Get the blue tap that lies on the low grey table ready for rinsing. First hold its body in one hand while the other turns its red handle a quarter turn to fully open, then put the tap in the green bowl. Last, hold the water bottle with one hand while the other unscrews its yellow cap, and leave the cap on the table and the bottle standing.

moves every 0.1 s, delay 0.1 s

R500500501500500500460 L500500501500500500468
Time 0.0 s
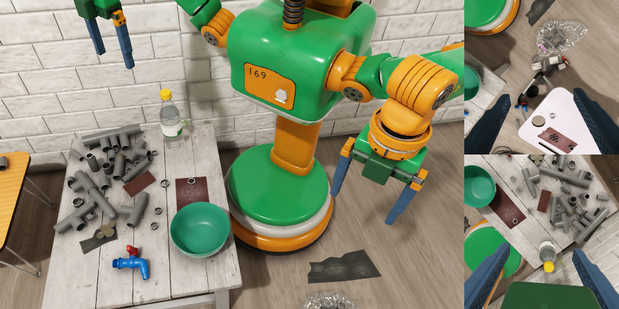C548 R439606411500600501419499559080e457567453 L553618326500600500581500442080e589574358

R501505497500505499460 L499502503503496501500
R501514492499512497460e492507496 L498506507507491502500
R501519488499516495500e489511495 L497508509510488502500
R501519488498516495500e489511495 L496508510510486502500
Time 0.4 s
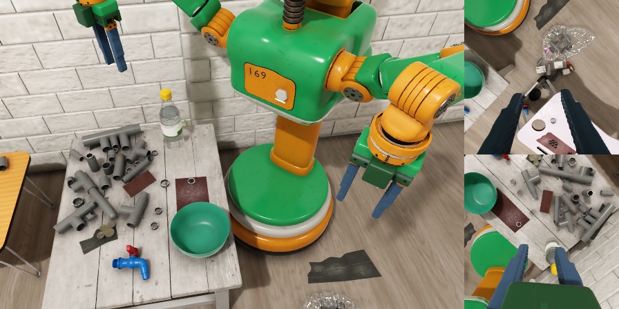C548 R440610409503600500426502568034e456569452 L552619328498600507586505449048e589574358

R501519487498517495500e489511496 L496508510510486502500
R501519488498517495500e489512496 L496508510511486503500
R501519487498517495500e490512496 L495508509511486503500
R501519487498517495500e491512496 L495508509510487503500
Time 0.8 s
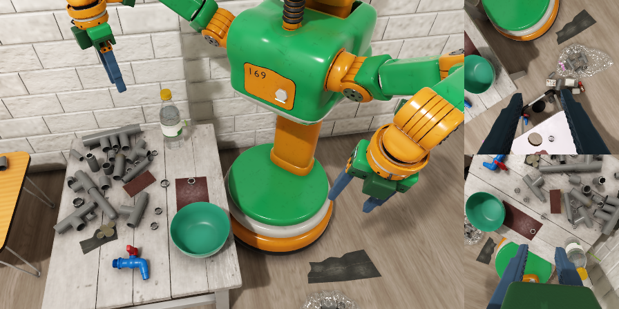C548 R440619403510599497446508584034e451574450 L550623332491597522594515470048e588576356

R501519487498517495500e491512496 L496508509510487503500
R501519487498517495500e491513497 L496508509510487503500
R500519487498517495500e491513497 L495507509511486502500
R500519487498517495500e492514497 L495507509511486502500
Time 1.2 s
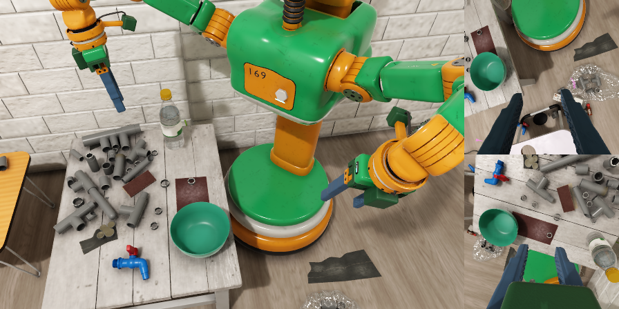C548 R440627397516598492471513595034e447579449 L548627335482592534597522493048e590579354

R500518487498516495500e493514497 L495507509510487503500
R500518487498516495500e493514498 L495507509510487503500
R500519487498517496500 L495507509511486503500
R500519487498517496500 L495507508511486503500
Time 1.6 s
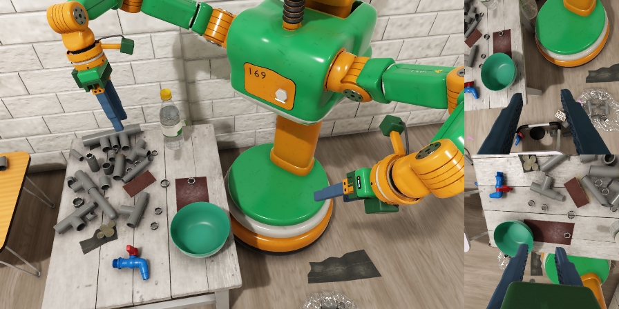C548 R440636390521597485497516599034e444585447 L545630339470585543595525517048e593583354

R500519487498517495500 L495507508510487502500
R500519487498517495500 L494507508510487502500
R500519487498517496500 L494507508510486503500
R499519487498517496500 L495506508510486503500
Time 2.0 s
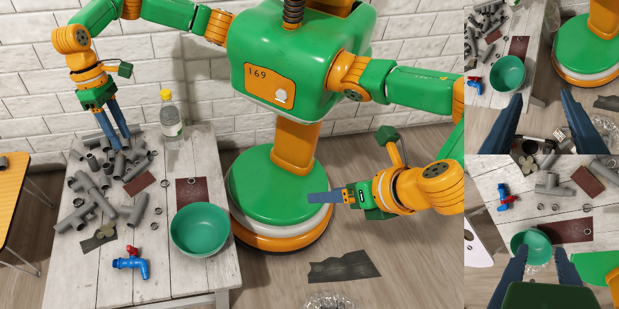C548 R440644384523595478523517596034e443589446 L543633342457576549589524540048e597588354

R499518487498517495500e497511498 L495506507510487503500
R499518486498517495500e497512496 L495507507511487502500
R499519487498517496500 L495507507511486502500
R499518487498516496500 L495506507510486503500
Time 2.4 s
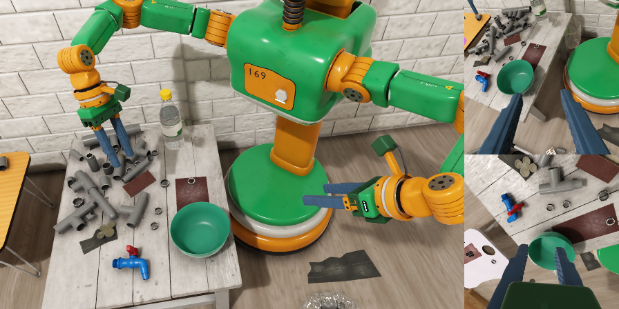C548 R440653378524592470548516586034e441593445 L540636345444566550577519561048e603595356

R499518487498516496500 L495506507510487503500
R499519486498517496500 L495506507511487503500
R499519486498517495500 L494506507511487502500
R499519487498517495500 L494507507510487502500
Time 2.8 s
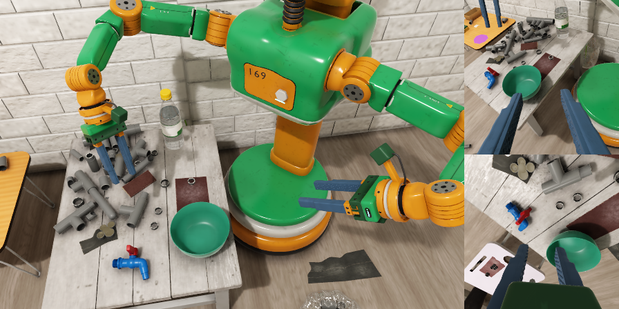C548 R440661372521590463569513571034e441597443 L538639347431555547562511578048e609611359

R498519488498517496500 L495507507510487502500
R498518487498517496500 L496507506511486503500
R498518486498517496500 L496507506511486503500
R498519487498517496500 L496506505510487502500
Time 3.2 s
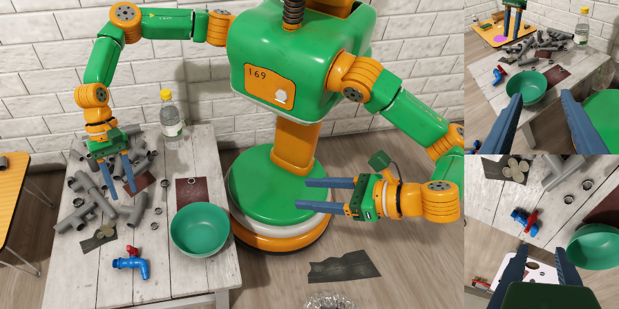C548 R439670366518588456586508550034e440600440 L535643350420545540544499590048e610627366

R499519487498517496500 L496506505510487502500
R498519487498517495500 L496507505511487503500
R498519487498517495500 L496507505511487503500
R498518487499516496500 L496507505510487502500
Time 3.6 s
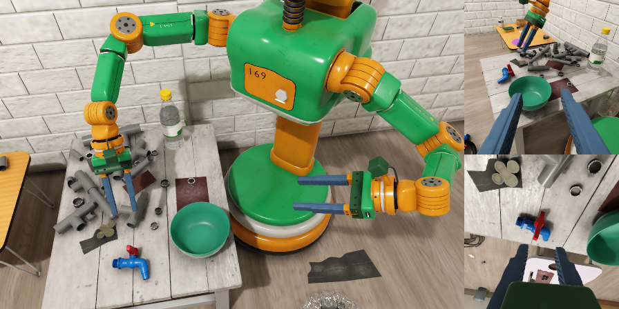C548 R439678360512586450597501526034e441604435 L533646352411536529525485596048e611635376

R498518487499516496500 L496507505510487502500
R498518487498517496500 L496507504510487502500
R499513491498513498500 L497505503508491502500
R499505496
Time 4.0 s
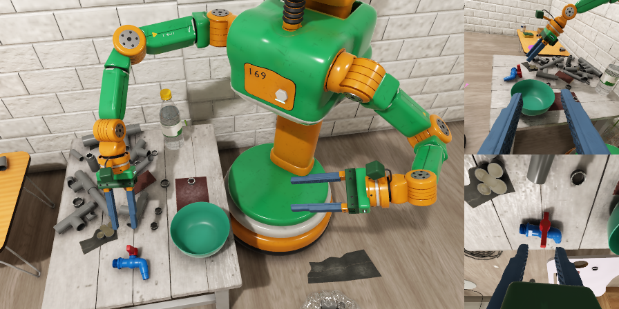C548 R438686354506585447600494502034e443608428 L531649353406530516507471596048e612640388

hold
R500500501500500500500
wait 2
L500500501
L500500502
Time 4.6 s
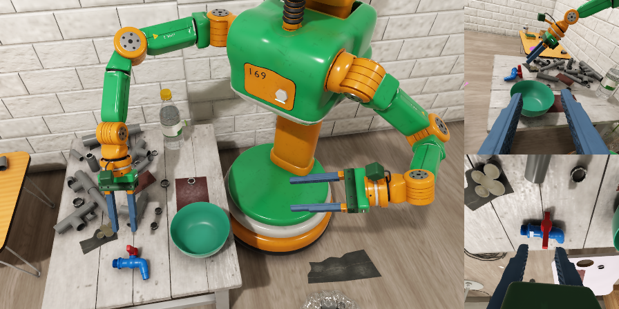C548 R438687354504584446600495499034e443608427 L531649353406529515506470595048e612641389

hold
hold
R501502499
R503512493
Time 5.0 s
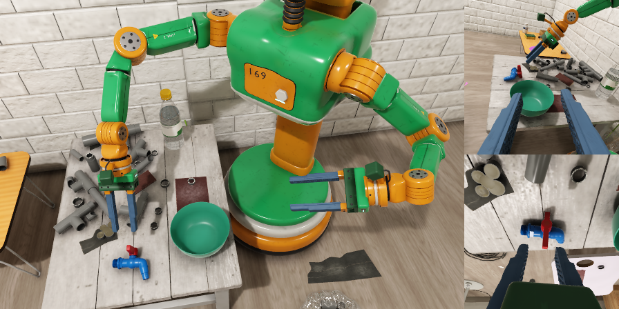C548 R438687354504584446600495499034e443608427 L531649354406529515506470595048e612641389

R505521487
R505523485
R504520487500500500500
R502516490
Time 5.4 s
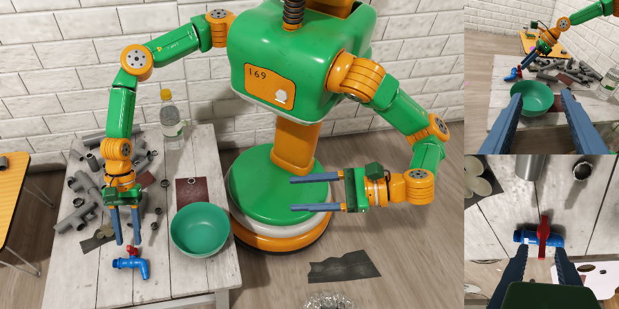C548 R440696348505585447600494500034e447615422 L531649354406529515506470595048e612641389

R501512493
R500507497
hold
L500500501
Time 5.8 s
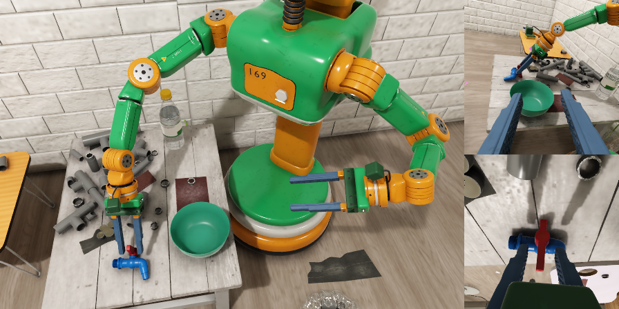C548 R440700345505585447600494500034e450622418 L531649354406529515506470595048e612641389

R500499500500500500466 L500500501500499500500
hold
hold
hold
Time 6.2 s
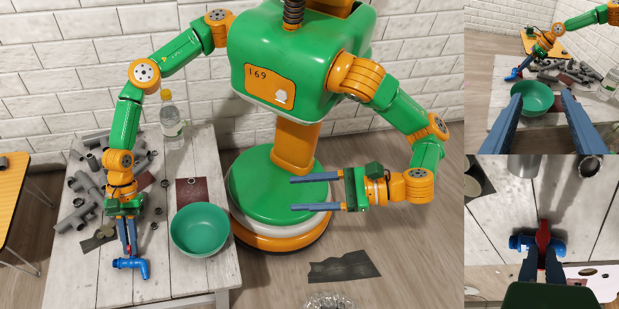C548 R440700345505585447600494500008e450622418 L531649354405529514505470595048e612641390

hold
hold
R500479505
R500459509499499501500
R503458511499496502500 L499500501
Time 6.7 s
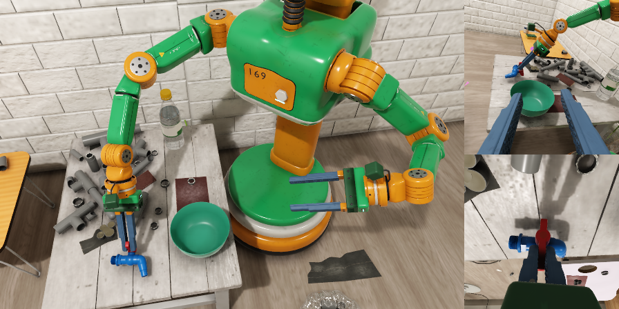C548 R440694346504585447600495500008e449619419 L531649354405529515505470595048e612641390

R505466510499493503500 L498501501
R508478507499489505500 L496501502
R510486505498486507500 L495501502
R510491505498485508500 L495501502
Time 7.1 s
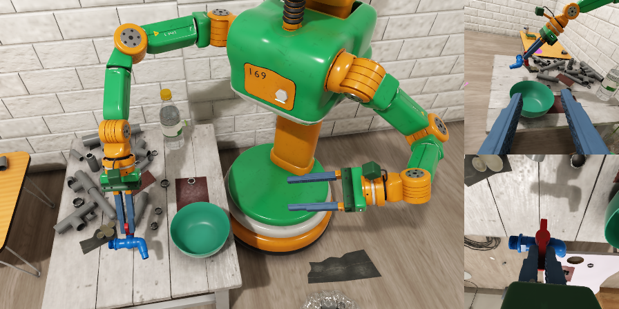C548 R442682350505584446599502512008e444605426 L530650354405529515505470595048e611641390

R511493504498484508500 L494501502
R511493504498484508500 L494502502
R511493504498484508500e499494504 L494502502
R511493504498484508500e499495504 L494501502
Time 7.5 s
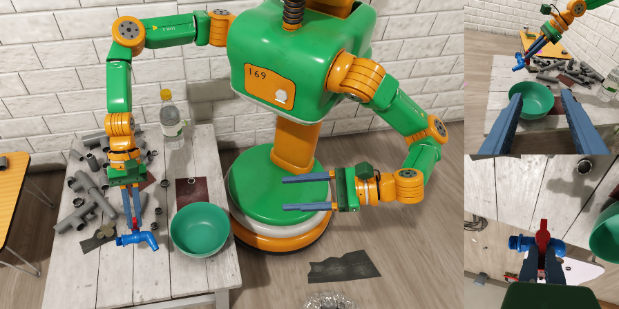C548 R446678352508583444592515535008e443602428 L527650355406529515505470595048e611641389

R511494504498484509500e498498507 L494501502
R510494504497483509500e497502508 L495502502
R511494504498484508500e496506509 L495502503
R511494505498484508500e496507509 L494501503
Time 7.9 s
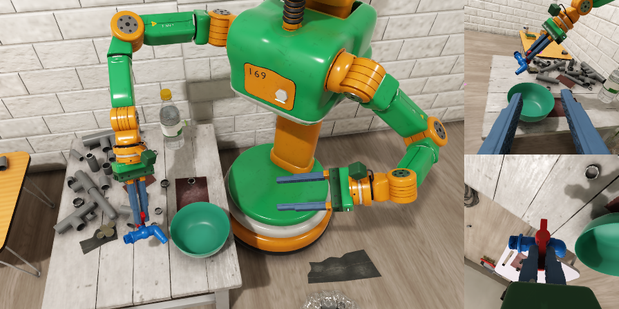C548 R451676353511582443578529556008e442601431 L524651355406529515505470595048e611642388

R510494505498484509500e497505508 L494501502
R510494504498484508500 L494501501
R511494504497484508500 L494502502
R511494504497484508500 L494502502
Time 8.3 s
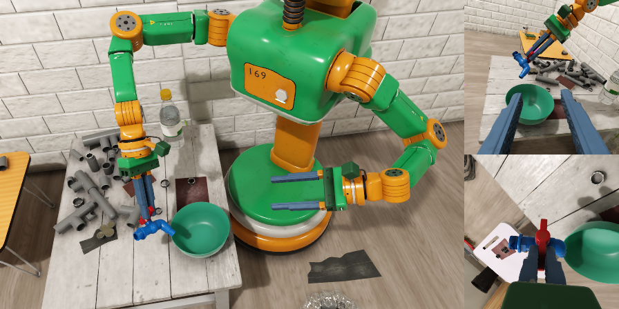C548 R455673355514582444558540571008e441603434 L521652356406529515505469595048e610642387

R511494504498484509500 L494501502
R511494504498484509500 L494501502
R511494504498484508500 L495502502
R511494505498484508500 L495502503499501500500
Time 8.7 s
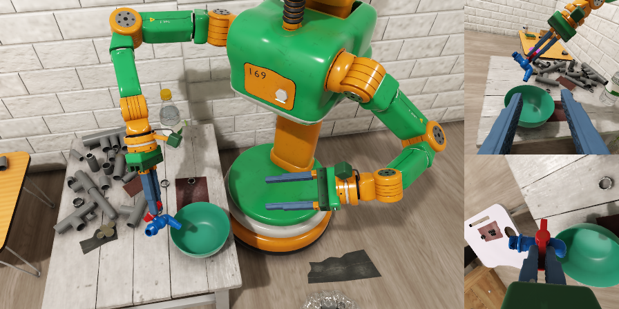C548 R460670357516581444533549581008e441602436 L519653357406530514505470595048e609643386

R511494504498484508500 L494501502
R510494504497484509500 L494501502500500500500
R510494505497484509500 L494502502
R511494505498484508500 L494502502
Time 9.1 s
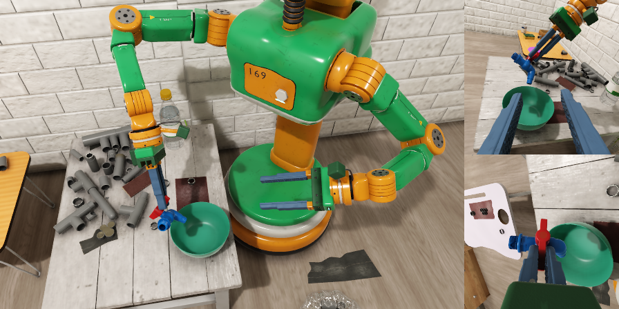C548 R464668358519582445506555583008e441601437 L516654358406530515506470595048e609643385

R511494504498484508500 L494501502
R511494504498484509500e501492500 L495501502
R510493504498484509500 L495502502
R511494504498484508500 L494502502
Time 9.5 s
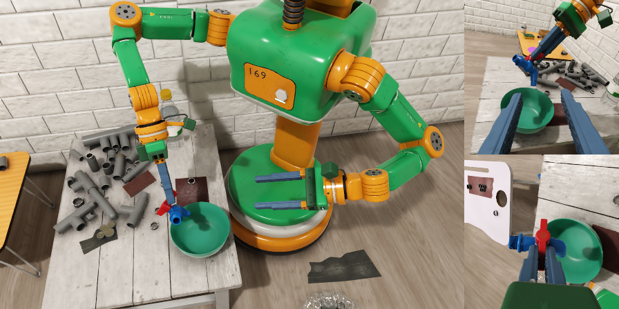C548 R468665360521582447478556580008e441599437 L513654358406530515506470595048e608644383

R510494505497484508500 L494501502
R510494505497484509500 L494501502
R510494504498484509500 L494501502
R511494504498485508500 L494502502
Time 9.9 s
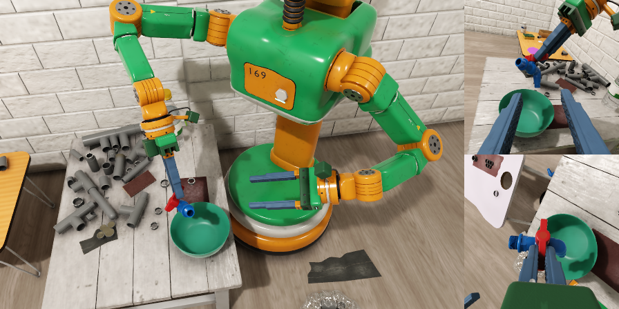C548 R473662362522583449452555569008e441597438 L510655359406530515506470595048e607644382

R511494505498485508500 L494502502
R510494505498484509500 L495501502
R510494504498484509500 L495501502
R511494504497484508500 L494502502
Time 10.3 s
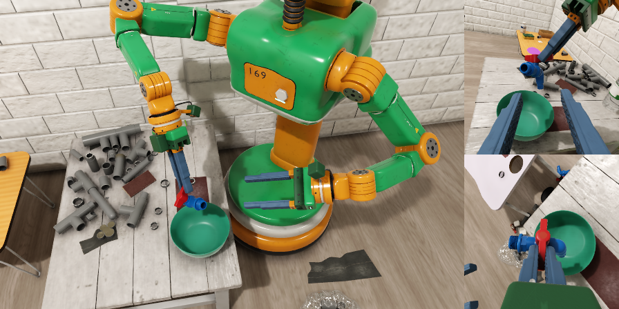C548 R477660364523585452430548553008e442595437 L508656359406530515505470595048e605645381

R510494504497484508500 L494502502
R510494505498484508500e503492497 L494501502
R510494505498484509500 L494501502
R510494504498484509500 L495502502
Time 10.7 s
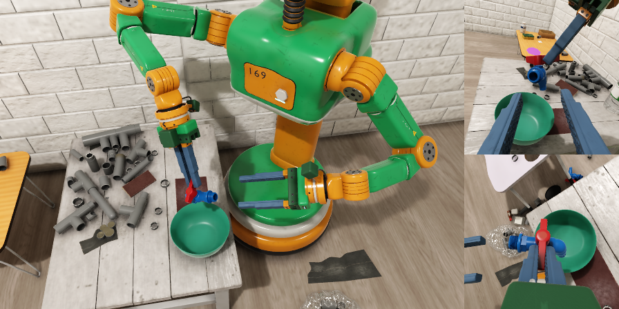C548 R481657366523586455414540532008e443593436 L505657360406530515505470595048e604646380

R509494504498485508500 L495501502
R506496503498491504500 L497501501
R502499501499497501500 L499500501
hold
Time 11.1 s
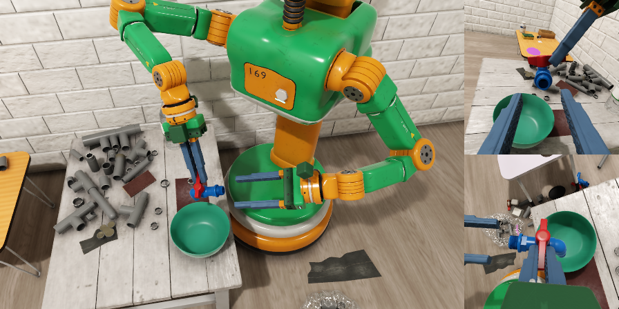C548 R484655367523587456407532515008e444590435 L503657360406530515505470595048e602647379

hold
L482504504500502502500
L464508507501503503500
R500500501 L460509507
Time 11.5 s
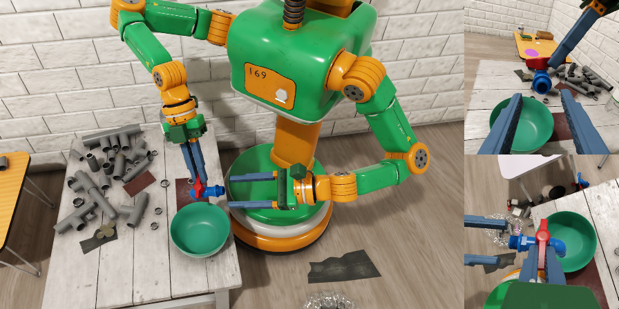C548 R484655367523587456407532516008e444591434 L497659361406528517508470595048e600649378

L464508508500501501500
L473506507
L481505505
L491503502
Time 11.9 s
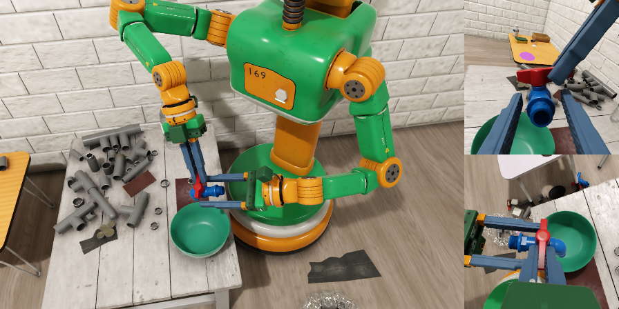C548 R484655367523587456407532516008e444590435 L483662364405527518510469595048e586656375

hold
hold
L500500501500500500460
L500500501500500500460
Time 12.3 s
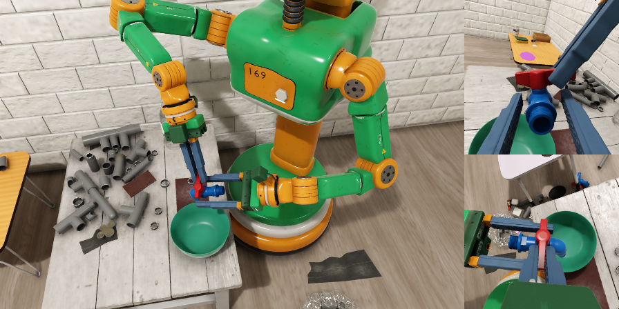C548 R484655367523587456407532516008e444591435 L482663364405527518509469595047e584657375

L500500500500500500463
hold
hold
L501499501500501500500
hold
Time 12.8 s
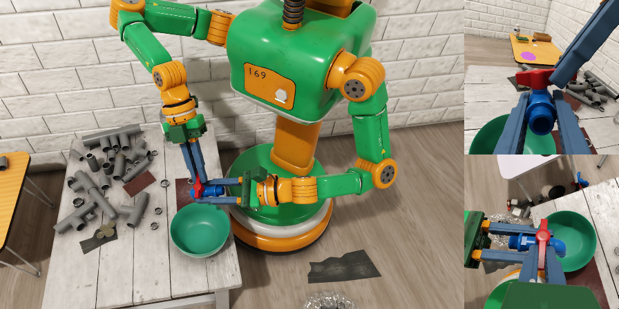C548 R484655367523587456407532516008e444590434 L481663364405527518509469595028e584657375

hold
R500500500500499500511
hold
R501500501
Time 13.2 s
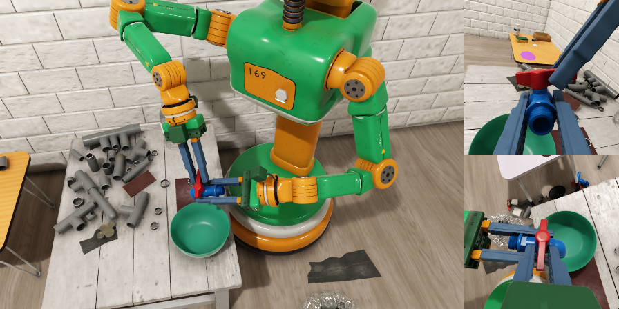C548 R484655367523587457407532516019e444590434 L482663364406527518509469595028e584657375

R501500501
R500497502
R498484507500501501500 L501499501501501500500
R497471512500504502521 L501497501502503501500
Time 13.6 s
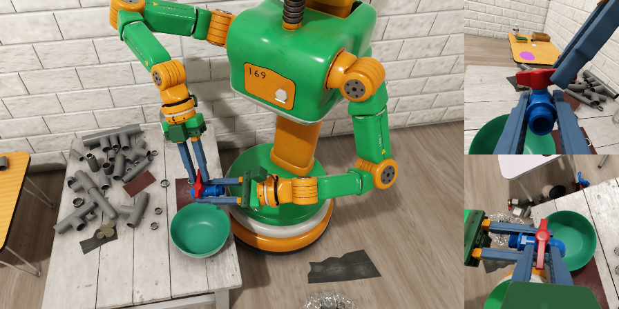C548 R484654368523587457407532516019e444590435 L482663364406527519510469595028e584656375

R500472509501508503500 L502495502504507501500
R504478503503511504500 L503492502507510501500
R507483498504513506500 L504490502508512502500
R510484496503515506500e523472482 L505489503509513502500
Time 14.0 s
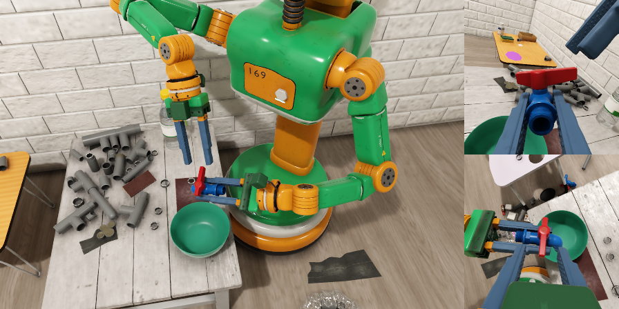C548 R484643370512589456408526529040e446583438 L483660365408524532521462590028e582655371

R511485495503515506500 L505488503509513502500
R510486496503515506500 L505488503509513502500
R510486496503515505500 L506488503509513502500
R510486497503515505500 L506487503509513502500
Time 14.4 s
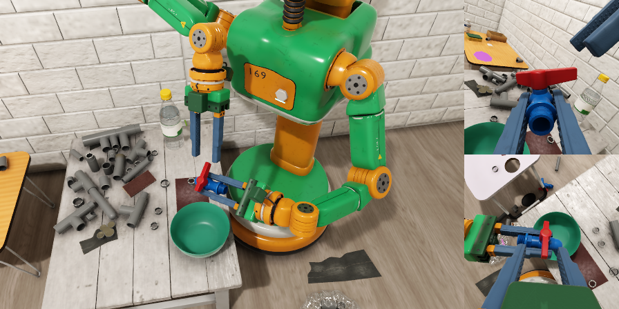C548 R488637368492592461415515551040e457572429 L485655366416515553540451577028e577653366

R510486497503515506500 L505488503509514502500
R510486497502515506500 L505488503509514503500
R510486497502515506500 L506488502509513502500
R509487498502514506500 L506488502508512502500
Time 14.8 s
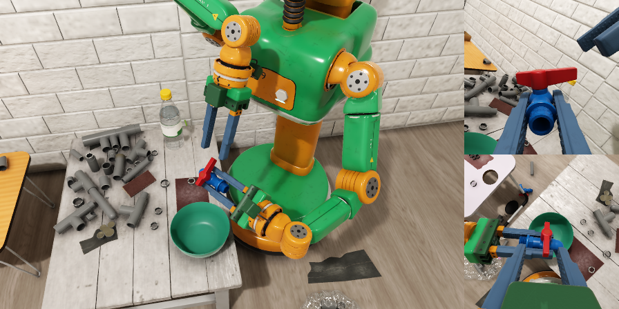C548 R492630366475591469429505570040e471566422 L488649367429503570557443559028e568651361

R505492499501509503500 L503492502505508501500
R501497500
R500500501500500500500
L500500501
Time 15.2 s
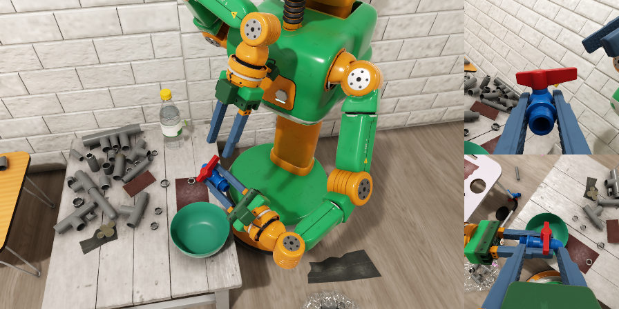C548 R494627366467591474438500578040e479565418 L489646367436497577563440550028e563648358

hold
hold
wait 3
R499499502
hold
